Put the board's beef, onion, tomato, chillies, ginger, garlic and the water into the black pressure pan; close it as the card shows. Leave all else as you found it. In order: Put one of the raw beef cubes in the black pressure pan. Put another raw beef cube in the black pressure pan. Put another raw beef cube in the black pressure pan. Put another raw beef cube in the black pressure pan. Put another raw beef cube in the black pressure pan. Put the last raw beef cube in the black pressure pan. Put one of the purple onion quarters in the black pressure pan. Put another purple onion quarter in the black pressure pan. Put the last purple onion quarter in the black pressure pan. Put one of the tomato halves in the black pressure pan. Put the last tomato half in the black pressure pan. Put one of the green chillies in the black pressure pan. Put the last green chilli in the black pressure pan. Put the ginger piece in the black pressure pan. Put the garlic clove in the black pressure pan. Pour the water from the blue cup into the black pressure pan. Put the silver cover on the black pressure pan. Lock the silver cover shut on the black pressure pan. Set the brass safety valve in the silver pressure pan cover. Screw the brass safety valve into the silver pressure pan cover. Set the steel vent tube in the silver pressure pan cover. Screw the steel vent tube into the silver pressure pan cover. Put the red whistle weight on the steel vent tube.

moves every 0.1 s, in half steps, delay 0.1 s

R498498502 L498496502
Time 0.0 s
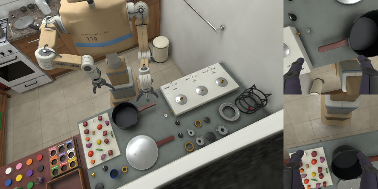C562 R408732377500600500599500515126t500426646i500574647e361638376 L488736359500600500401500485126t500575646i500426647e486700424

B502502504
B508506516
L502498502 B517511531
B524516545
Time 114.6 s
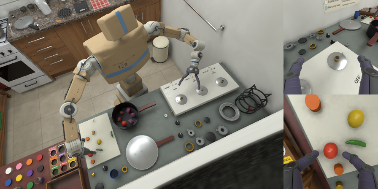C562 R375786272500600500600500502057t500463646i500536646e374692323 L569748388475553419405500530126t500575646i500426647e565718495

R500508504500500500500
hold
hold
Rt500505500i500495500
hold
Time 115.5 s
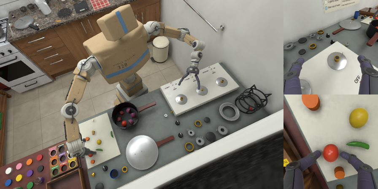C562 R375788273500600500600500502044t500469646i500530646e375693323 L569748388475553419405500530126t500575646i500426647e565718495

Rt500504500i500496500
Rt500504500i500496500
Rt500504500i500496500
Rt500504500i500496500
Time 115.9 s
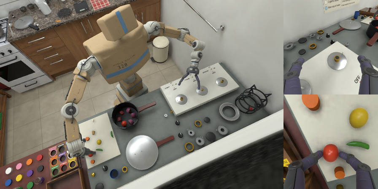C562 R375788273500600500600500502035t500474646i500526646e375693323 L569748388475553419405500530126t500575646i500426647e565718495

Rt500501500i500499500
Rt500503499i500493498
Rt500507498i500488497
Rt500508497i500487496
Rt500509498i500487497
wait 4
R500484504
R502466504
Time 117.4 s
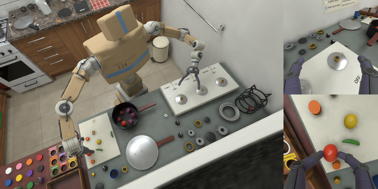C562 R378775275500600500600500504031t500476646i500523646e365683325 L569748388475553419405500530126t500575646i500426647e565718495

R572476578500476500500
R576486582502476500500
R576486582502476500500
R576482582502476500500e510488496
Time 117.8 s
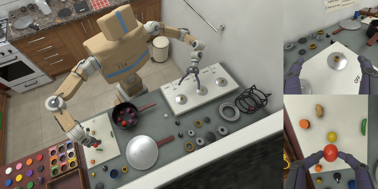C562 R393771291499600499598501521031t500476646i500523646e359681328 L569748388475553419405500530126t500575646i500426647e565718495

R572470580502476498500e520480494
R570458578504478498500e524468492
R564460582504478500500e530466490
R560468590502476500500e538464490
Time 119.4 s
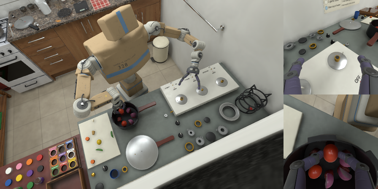C562 R431779353499600500572501570031t500476646i500523646e399684321 L569748388475553419405500530126t500575646i500426647e565718495

R498512502
hold
hold
hold
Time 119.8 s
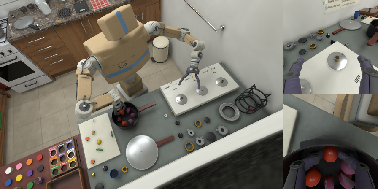C562 R431782354500600500571500570031t500476646i500523646e399686321 L569748388475553419405500530126t500575646i500426647e565718495

hold
R498498500
R496498498
hold
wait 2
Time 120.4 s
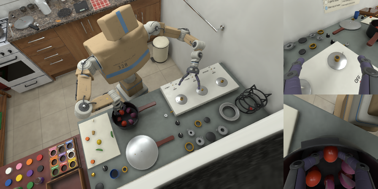C562 R431782353500600500571500570031t500476646i500523646e399686321 L569748388475553419405500530126t500575646i500426647e565718495

Rt500504499i500494499
Rt500499500i500499500
Rt500498500i500502500
Rt500496500i500504500
Rt500496500i500505500
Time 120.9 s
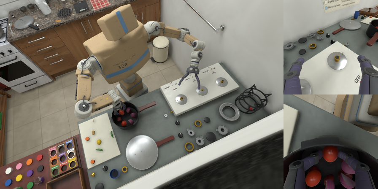C562 R431782353500600500571500570035t500473646i500526647e399686321 L569748388475553419405500530126t500575646i500426647e565718495

Ri500503500
Ri500502500
Rt500499500i500501500
R498492500i500501500
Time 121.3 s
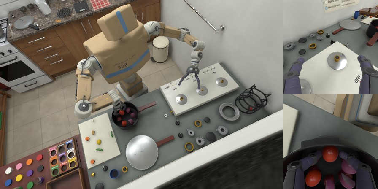C562 R431782353500600500571500570042t500470646i500529647e399686321 L569748388475553419405500530126t500575646i500426647e565718495

R498482500
R498464502
R498440502
R494426492500502500500
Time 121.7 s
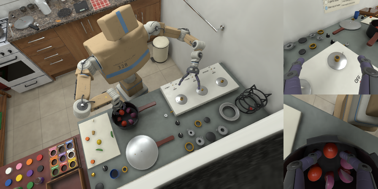C562 R431774353500600500571500570043t500470646i500529647e398680321 L569748388475553419405500530126t500575646i500426647e565718495

R486424474500506500500
R476442450500512500500
R468470426500518500500
R462490412500520500500
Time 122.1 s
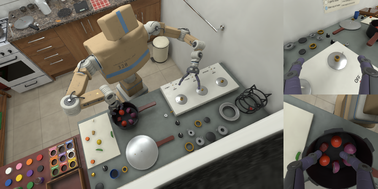C562 R427762343500600500577500564043t500470646i500529647e383672322 L569748389474553419405500530126t500575646i500426647e565718495

R460498410500520500500
R460498408500522500500e442504512
R460498408498522500500
R462498414498520502500
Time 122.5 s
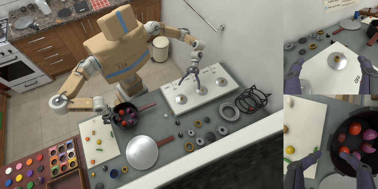C562 R419762323501600501586499551043t500470646i500529647e369673325 L569748388475553419405500530126t500575646i500426647e565718495

R464500422498518502500
R474498440498514500500
R482498460496510500500
R490498480
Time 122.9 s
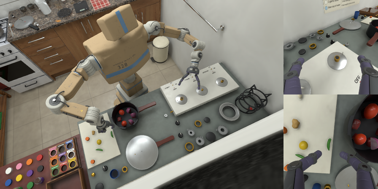C562 R413763309500600501591499541043t500470646i500529647e366675326 L569748388475553419405500530126t500575646i500426647e565718495

R496498494498502500500
hold
hold
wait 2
R500496502
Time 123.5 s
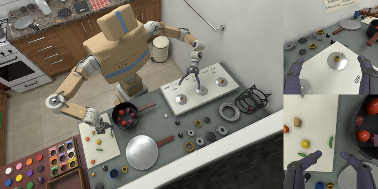C562 R413762308500600500592500540043t500470646i500529647e366675326 L569748388475553419405500530126t500575646i500426647e565718495

hold
R500498502
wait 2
Rt500499500i500501500
Rt500493502i500507502
Rt500479504i500521504
Rt500467502i500535502
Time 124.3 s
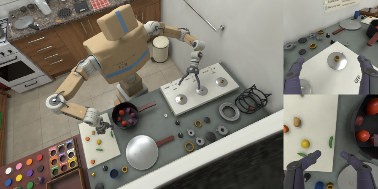C562 R413763308500600500592500540058t500462648i500537649e366675326 L569748388475553419405500530126t500575646i500426647e565718495

Rt500464498i500537498
Ri500526496
Rt500487497
hold
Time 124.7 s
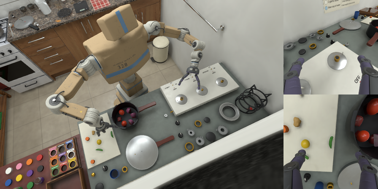C562 R413763308500600500592500540126t500427647i500572647e366675326 L569748388475553419405500530126t500575646i500426647e565718495

hold
R500506502500502500500t500505500i500495500
R498518502500506500500t500512500i500488500
R498534502500508500500t500512500
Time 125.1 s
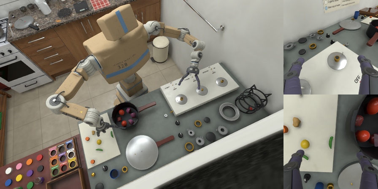C562 R413765308500600500592500538121t500431647i500568647e366676325 L569748388475553419405500530126t500575646i500426647e565718495

R498546502500510500500t500510499i500490499
R498540502500510500500t500507499i500490499
R498524502500506500500t500505500i500489500
R498510502t500505500i500488500
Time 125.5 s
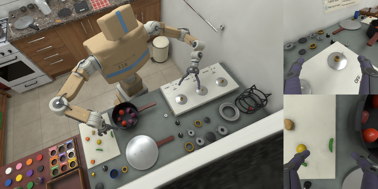C562 R413773308500600500595500532096t500442646i500555646e368679324 L569748388475553419405500530126t500575646i500426647e565718495

R500502502t500506500i500488498
Rt500508500i500488494
Rt500508500i500487488
Rt500508499i500488486
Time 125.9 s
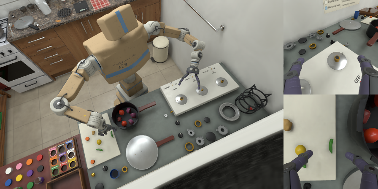C562 R413774308500600500595500532071t500450646i500539641e368680324 L569748388475553419405500530126t500575646i500426647e565718495

R498500502t500508496i500489489
R498510502t500508493i500490495
R498524502t500509490i500490499e510508496
R498544502t500512488i500495500e518512494
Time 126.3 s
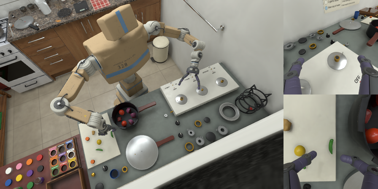C562 R413777308500600500595500532048t500461639i500525631e369681324 L569748388475553419405500530126t500575646i500426647e565718495

R498554500t500510491i500495500e518526494
R500556500t500508495i500496500e520528494
R498550502t500505498
R498534502t500505500
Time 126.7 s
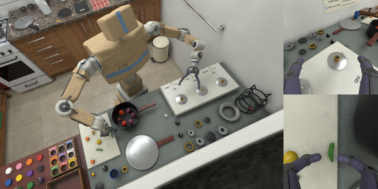C562 R413789308500600500595500532031t500473630i500520631e372686323 L569748388475553419405500530126t500575646i500426647e565718495

R498520502t500506500
R500506502t500504499i500498499
Rt500501500i500500499
Rt500500499i500498499
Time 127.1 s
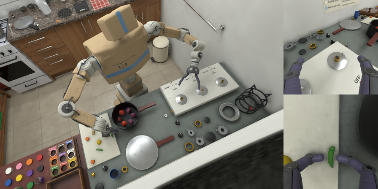C562 R413792308500600500595500532024t500477630i500518630e373687323 L569748388475553419405500530126t500575646i500426647e565718495

Rt500500501i500499500
Rt500505500i500496500
Ri500496500
Rt500505500i500496501
Rt500504500i500496501
Ri500495500
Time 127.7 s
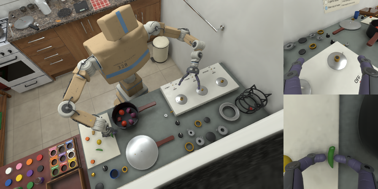C562 R413792308500600500595500532015t500483630i500514631e373687323 L569748388475553419405500530126t500575646i500426647e565718495

Rt500504500i500495500
Rt500504500i500495500
Rt500500499i500498499
Rt500502497i500495496
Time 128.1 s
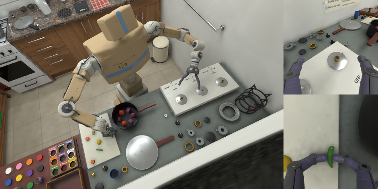C562 R413792308500600500595500532009t500486631i500511632e373687323 L569748388475553419405500530126t500575646i500426647e565718495

Rt500504496i500492494
Rt500504497
Rt500505498i500492496
Ri500493497
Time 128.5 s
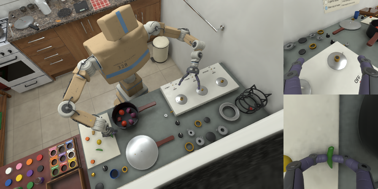C562 R413792308500600500595500532008t500485629i500510629e373687323 L569748388475553419405500530126t500575646i500426647e565718495

hold
hold
R498484502
R498468502
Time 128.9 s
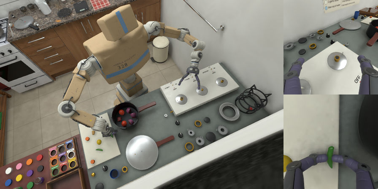C562 R413791308500600500595500532007t500486629i500510630e373687323 L569748388475553419405500530126t500575646i500426647e565718495

R500442502
R500418500
R500400502
R504396508500498500500
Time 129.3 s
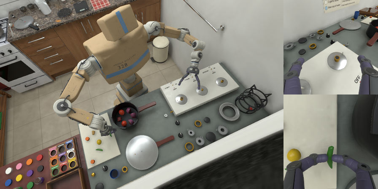C562 R413778308500600500595500532007t500486629i500510630e368680324 L569748388475553419405500530126t500575646i500426647e565718495

R522414530500492500500
R544438556502484502500e532460494
R562466572502478502500e558460488
R568486582500476502500e572468486
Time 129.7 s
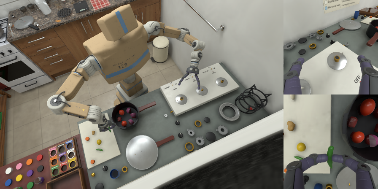C562 R420761316500600499592500540007t500486629i500510630e373671324 L569748388475553419405500530126t500575646i500426647e565718495

R568498584500476500500e578480488
R570500586502474500500
R568500586502474500500
R564508582502476498500
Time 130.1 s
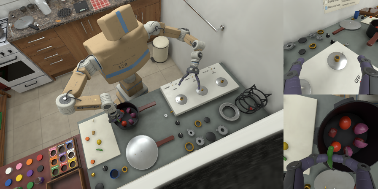C562 R435761334499600499582501557007t500486629i500510630e391668322 L569748388475553419405500530126t500575646i500426647e565718495

R552540566502482498500
R534574542502488500500
R514594518
R502600506500498498500
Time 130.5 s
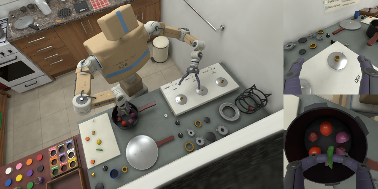C562 R445772346499600500575501566007t500486629i500510630e407678322 L569748389475553419405500530126t500575646i500426647e565718495

R496588500
R494570498
R496546500
R496528500
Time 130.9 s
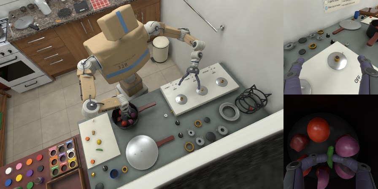C562 R445790346499600500575501566007t500486629i500510630e408690323 L569748388475553419405500530126t500575646i500426647e565718495

R498514500
hold
R498498500
hold
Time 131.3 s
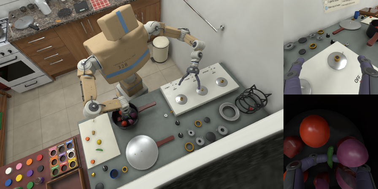C562 R445793346500600500575500566007t500486629i500510630e408692323 L569748389475553419405500530126t500575646i500426647e565718495

hold
hold
R496496500
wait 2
R498498500
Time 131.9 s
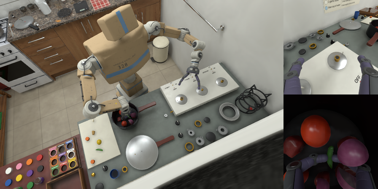C562 R445793346500600500575500566007t500486629i500510630e408692323 L569748388475553419405500530126t500575646i500426647e565718495

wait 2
Rt500503499i500496498
Rt500499500i500499500
Rt500498500i500502500
Rt500496500i500505500
Rt500495500i500506500
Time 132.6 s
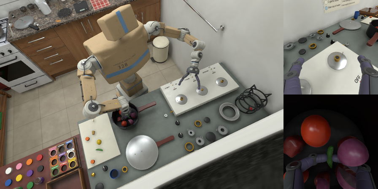C562 R445793346500600500575500566009t500484630i500510630e408692323 L569748388475553419405500530126t500575646i500426647e565718495

Rt500498500i500506500
hold
hold
R498492500
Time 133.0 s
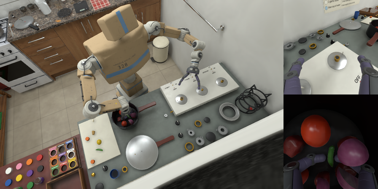C562 R445793346500600500575500566018t500482630i500517630e408692323 L569748388475553419405500530126t500575646i500426647e565718495

R496480500
R496460500
R498436502
R498414502e490438496
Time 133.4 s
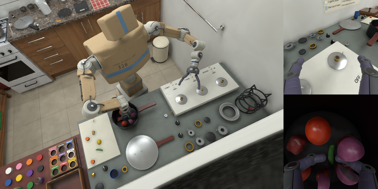C562 R445787346500600500575500566019t500482630i500517630e407686322 L569748388475553419405500530126t500575646i500426647e565718495

R498404500e486428498
R488406488500498500500t500498500i500503500e470432500
R472422468502494502500e446446498
R454446448502490502500e428464498
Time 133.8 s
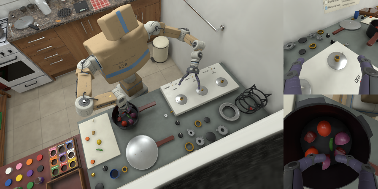C562 R443767344501600499574500567021t500481630i500518630e399672322 L569749389474553419405500530126t500575646i500426647e565718495

R442476432500486500500
R436494422500484500500
R432498418500484502500
R432498420498484502500
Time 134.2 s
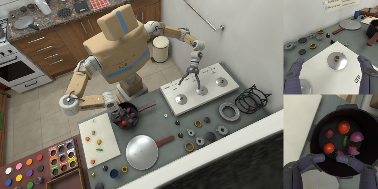C562 R431763329500600501567499575023t500480630i500520630e381671322 L569748388475553419405500530126t500575646i500426647e565718495

R434498420498484500500
R436500420498484500500
R436504422498484500500e466504510
R436510422498484500500e476502508
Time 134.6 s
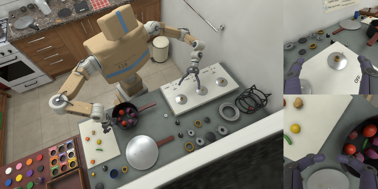C562 R417763311500600501557499582023t500480630i500520630e368673325 L569748388475553419405500530126t500575646i500426647e565718495

R438518424498484500500
R438526424498484502500
R438532424498482502500
R442530430498484500500
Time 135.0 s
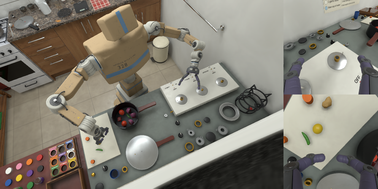C562 R403768294500600501547499588023t500480630i500520630e367676325 L569748388475553419405500530126t500575646i500426647e565718495

R446524436496486500500e516524492
R456516446496488502500e518528490
R472510466498492502500
R486506484
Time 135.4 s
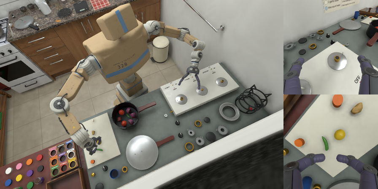C562 R393773281500600501539499592024t500480630i500520630e369681324 L569749388475553419405500530126t500575646i500426647e565718495

R496498494498498500500
hold
hold
hold
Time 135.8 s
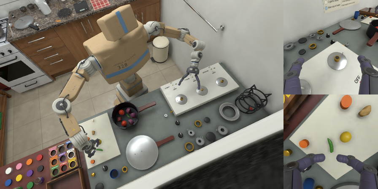C562 R392774279500600500537500593024t500480630i500520630e370681324 L569748388475553419405500530126t500575646i500426647e565718495

hold
hold
R502498504
hold
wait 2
